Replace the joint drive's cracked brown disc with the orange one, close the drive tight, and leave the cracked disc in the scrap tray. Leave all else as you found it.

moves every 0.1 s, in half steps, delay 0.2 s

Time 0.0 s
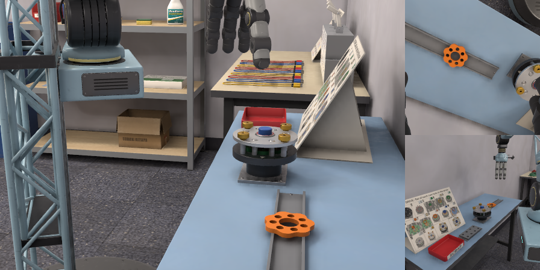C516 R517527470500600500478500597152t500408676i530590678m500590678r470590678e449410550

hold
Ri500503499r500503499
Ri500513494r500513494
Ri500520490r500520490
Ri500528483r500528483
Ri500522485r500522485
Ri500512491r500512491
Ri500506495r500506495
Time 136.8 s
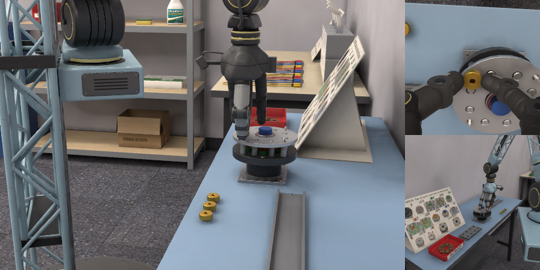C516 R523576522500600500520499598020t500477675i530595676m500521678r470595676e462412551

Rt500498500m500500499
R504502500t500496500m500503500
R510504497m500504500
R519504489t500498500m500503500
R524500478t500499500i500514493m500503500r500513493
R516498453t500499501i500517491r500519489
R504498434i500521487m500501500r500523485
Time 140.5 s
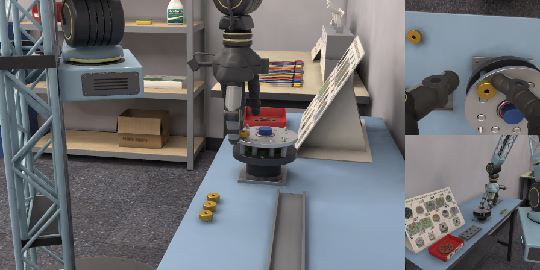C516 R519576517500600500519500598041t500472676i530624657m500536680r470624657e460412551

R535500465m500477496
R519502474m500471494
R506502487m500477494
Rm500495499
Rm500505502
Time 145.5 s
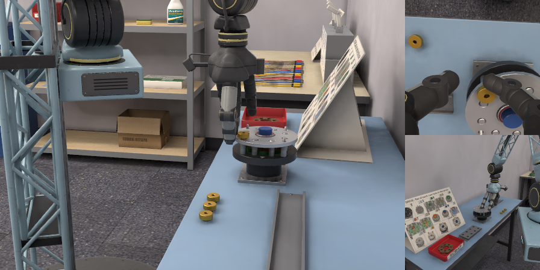C516 R516576519500600500520500598032t500472676i530624657m500527679r470624657e459412551

R529496475m500494499
R531496467m500493499
R539494460m500489498
R536498459m500481496
R527502463m500473495
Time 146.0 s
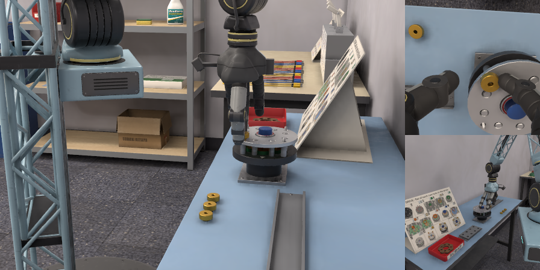C516 R522576516500600501519499598050t500472676i530624657m500544681r470624657e462413549

R509502473m500472494
R503502489
Rm500501501
Rm500507502
Rm500508502
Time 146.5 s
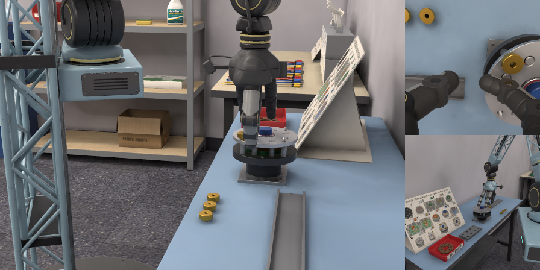C516 R526576509500600500520500598023t500472676i530624657m500518675r470624657e464416545

Rm500505501
R490500504
R478502506
R471502513
R468500517
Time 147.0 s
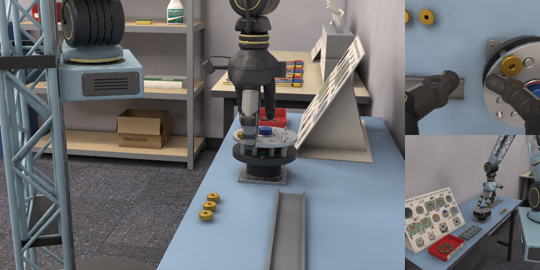C516 R525576510500600500520500598031t500472676i530624657m500526678r470624657e464416545

R465502524
R464502529m500508502
R470504539m500511503
R482502544m500513504
R503502531m500514504
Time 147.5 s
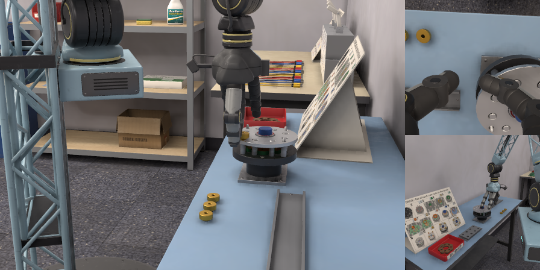C516 R517576514500600500520500598024t500472676i530624657m500519675r470624657e460413549

R521500511m500504501
R530500491m500498499
R530498484m500496499
R534498479m500495499e510512478
R538498470m500491498
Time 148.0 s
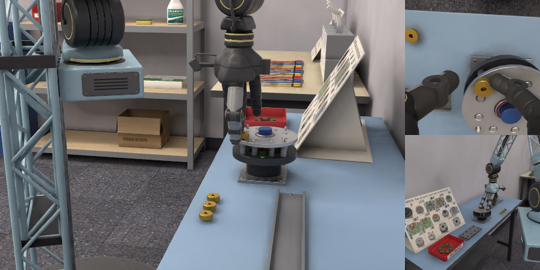C516 R520576519500600500519500598037t500472676i530624657m500532679r470624657e461412551

R530500456m500486497
R519500454m500482497
R514500484m500482496
R516502526m500494499
R508500551m500502501
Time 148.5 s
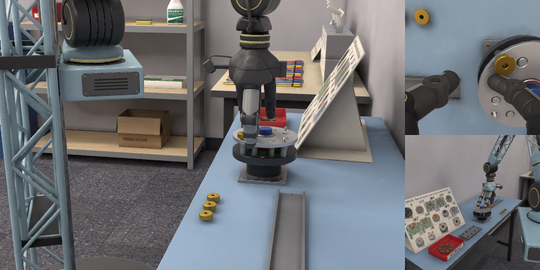C516 R526576511500600500520500598031t500472676i530624657m500525678r470624657e464416545

R491500550500504500500m500505501
R472500538500522500500m500504501
R466500525500544500500
R474500516500564500500
R487502506500570500500
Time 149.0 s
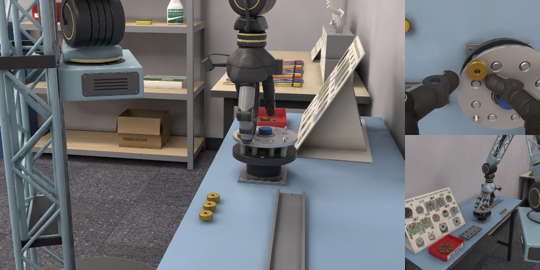C516 R525577521500600500529500596031t500471676i530624657m500526678r470624657e465414550

R500502500500550500500
R502502499
hold
hold
hold
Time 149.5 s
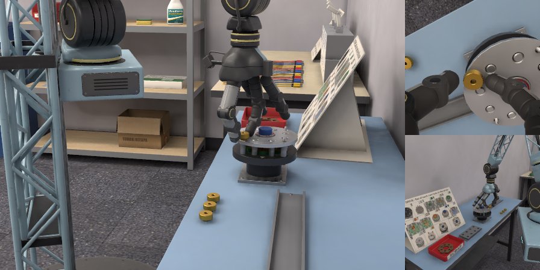C516 R522577522500600500564500577031t500471676i530624657m500526678r470624657e466412555

R500500500500500500500t500503500m500497500
Rt500507500m500495500
Rt500505500
Rt500505500m500495500
Rt500505500m500501500
Rt500502499m500495498
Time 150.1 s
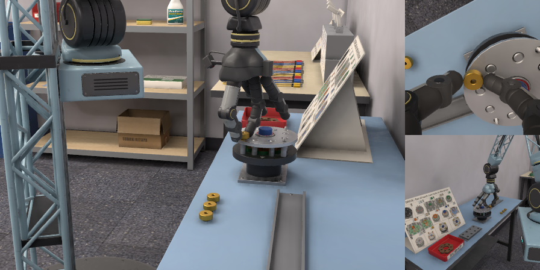C516 R523577522500600500563500577023t500477676i530624657m500523678r470624657e466412555

Rt500508497i500495504m500485495r500495504
Rt500514494i500493506m500474490r500493506
Rt500517493i500492506m500472488r500492506
R500500500500502500500t500517493i500492506r500492506
R500500500500504500500i500492506r500492506
R500500500500506500500i500492505r500492505
R500500500500512500500i500492505r500492505
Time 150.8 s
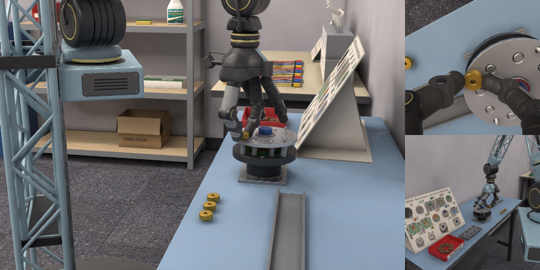C516 R523577522500600500564500577019t500479675i530616664m500521678r470616664e466412555

R500500500500522500500i500492505r500492505
R500500500500532500500i500492505r500492505
R500500500500538500500i500492505r500492505
R500500500500538500500i500492504r500492504
R498500501500538500500
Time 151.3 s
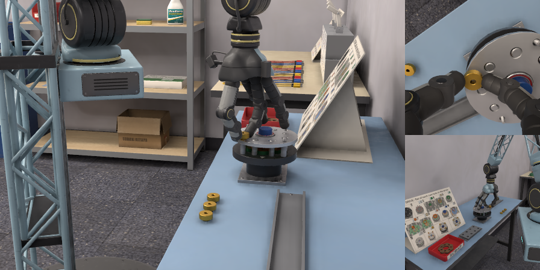C516 R523577522500600500574500567018t500479675i530604672m500521677r470604672e467412556

R498500501500538500500
R500500500500538500500i500498501r500498501
R500500500500530500500
R500500500500516500500
hold
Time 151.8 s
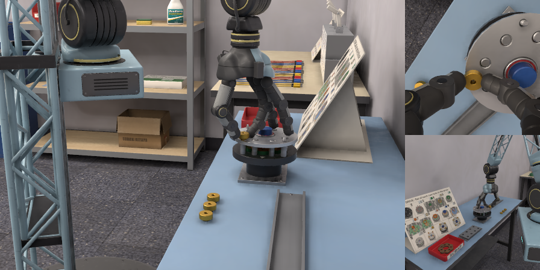C516 R523577522500600500592500539017t500480675i530596676m500520677r470596676e469412559

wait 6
R500498500t500509497m500484494
Rt500502499m500497499
R500498500t500499500m500501500
hold
Rt500499500
R500494500t500499500m500500499
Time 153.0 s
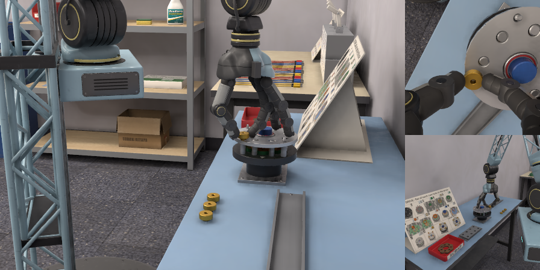C516 R523577522500600500595500533019t500479675i530595676m500521678r470595676e469412559

R499472498t500496500m500503500
R496450493t500493500i500513493m500506500r500513493
R483446473500504500500i500519489m500505501r500517491
R469462446500506500500t500496501i500519488r500517490
R458482423500508500500i500516489r500516489
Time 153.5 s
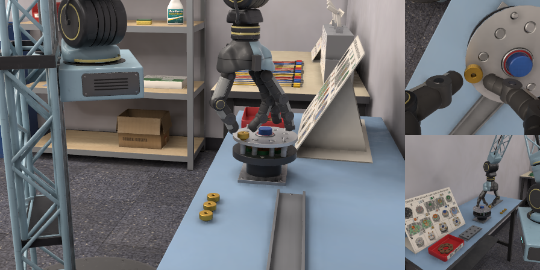C516 R522572521500600500595500532026t500475675i530597675m500525677r470597675e466410562

R451496415500510500500i500512491r500513490
R455508422500510500500t500499500i500508493r500510492
R461520432501510502500i500504496
R471536445498508501500i500503498
R475550455498510501500r500501499
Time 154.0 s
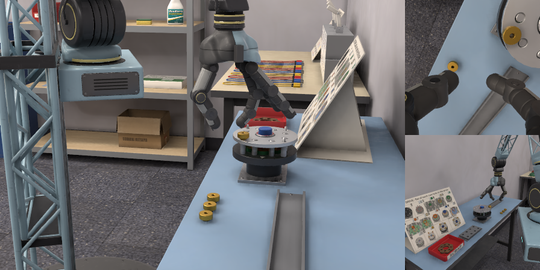C516 R513567504500600500597500526033t500471676i530622659m500527678r470622659e460409558

R480568468500510500500
R484580474500510500500
R491588485498508501500
R495582491497506499500r500502498
R499554498
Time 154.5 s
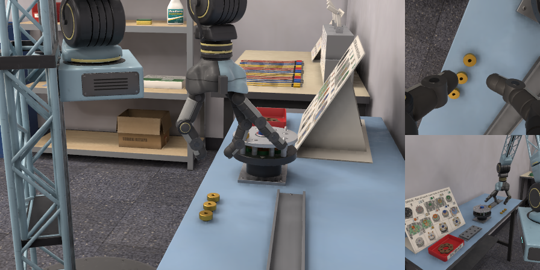C516 R507581494500600501598500517034t500470676i530625657m500527678r470623659e466416545

hold
Rr500503497
hold
hold
R500522500
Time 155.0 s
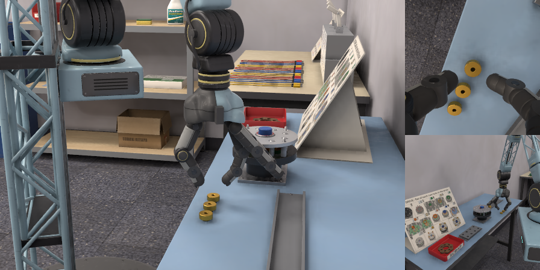C516 R506592492500600500599500515034t500470676i530625657m500527678r470623659e471422538

R499540503
R499548503
R500534500
R498518501
R500506500
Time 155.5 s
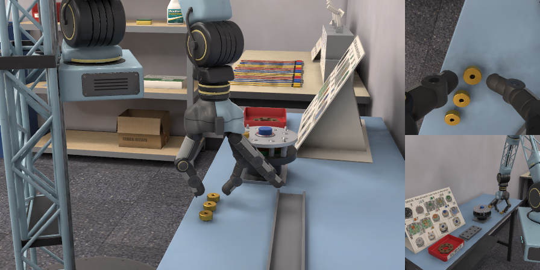C516 R506598493500600500599500515034t500470676i530625657m500527678r470622659e474425534

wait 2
Rt500503500m500496500r500502498
Rt500507500m500493500
Rt500510500m500490500
Rt500505500m500495500
Rt500505500m500495500
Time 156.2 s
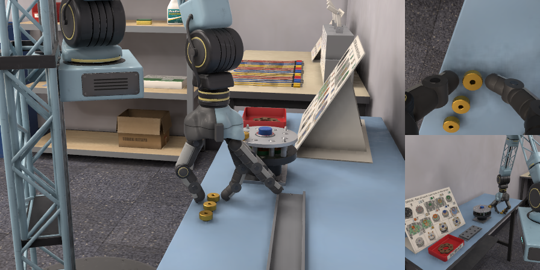C516 R506601493500600500599500515029t500472676i530625657m500524678r470622660e475427533

Rt500502499i500499501m500495498
Rt500506498i500496504m500489496r500499501
Rt500509497i500493506m500485494r500495504
Rt500509497i500492507r500492506
Rt500510497i500492506m500486495r500491507
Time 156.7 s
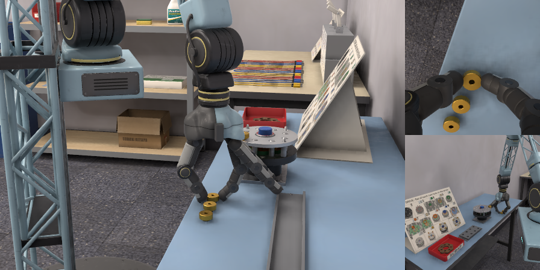C516 R506600493500600500599500515020t500477676i530624658m500520678r470621660e475427533

R500486500i500492506r500492506
R500458500i500492506r500492505
R500422500i500492505r500496502
R500392500r500498501
R501386502500498500500i500497502r500495503
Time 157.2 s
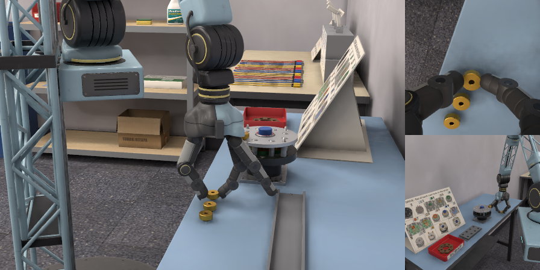C516 R506597493500600500599500515018t500477676i530612668m500519678r470609670e474425535

R504400502501492502500i500495503r500493504
R516424511501482502500
R534442521501468502500i500498501
R553458533501452502500i500499500r500497501
R569472544501438502500
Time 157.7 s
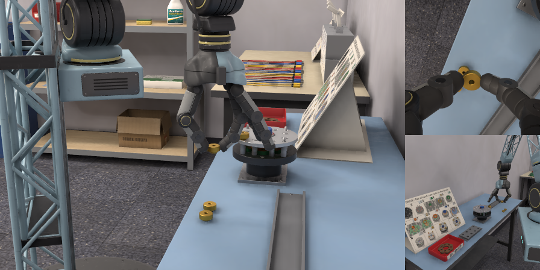C516 R507573493500600499598500520018t500477676i530603673m500519678r470601674e462413550

R580484550502428499500i500498501r500497501
R581492552502424499500i500496502r500497501
R581496552500422500500
R582500553500422500500
R583506555500428500500
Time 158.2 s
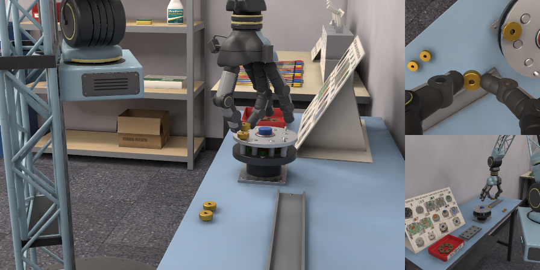C516 R523566504500600500574500568018t500477676i530601674m500519678r470597675e463412554

R578514551502438499500i500498501r500499500
R560528541502454499500
R534540521501474497500
R511536507499490498500
R501520502
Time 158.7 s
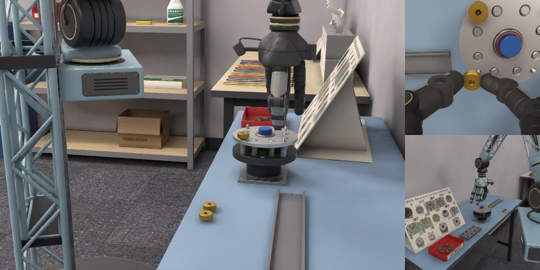C516 R543569516499600500524500597018t500477676i530597676m500519678r470594676e471416551

hold
R498500501
hold
hold
hold
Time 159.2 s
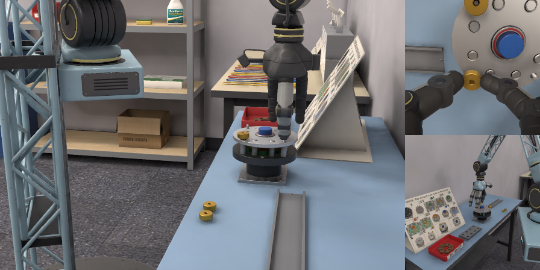C516 R544574518500600500520500598018t500477676i530597676m500519678r470594676e474418549

R498502501
R498506501
R501510502
R501510502
R500510500
R499506498
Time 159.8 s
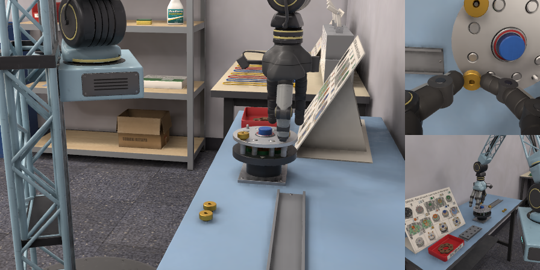C516 R544575518500600500520500598018t500477676i530597676m500519678r470594676e475418548

R500498500
R500498500
hold
hold
hold
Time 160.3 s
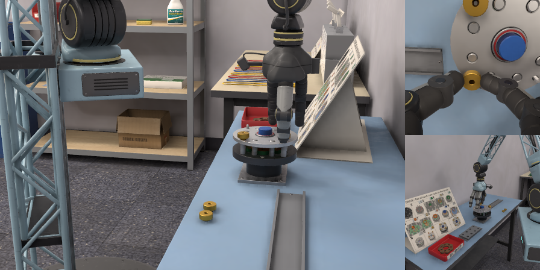C516 R544576518500600500520500598018t500478676i530597676m500519678r470594676e475418548

hold
Rt500507498m500490497
R500498500t500502499m500497499
Rt500499500m500501500
hold
Rt500499500
Rt500499500m500501500
R503502498t500496500i500502499m500503500r500502499
R510504497t500494500i500512494m500506500r500513494
R519504489t500496500i500517490m500505500r500520489
R524502478i500519487m500503500
R517498452r500516489
